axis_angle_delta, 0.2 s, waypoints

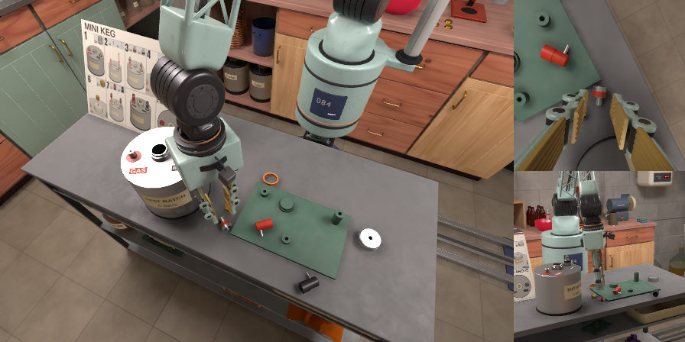R 731 -138 91, 7 9 -99, 81 -58 0, 37. Camera 960 50 671, -53 -22 -82, -40 92 1

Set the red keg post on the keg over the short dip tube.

position: 0.0 0.0 -0.3; rotation: 0.00 -0.41 -0.91 0.1
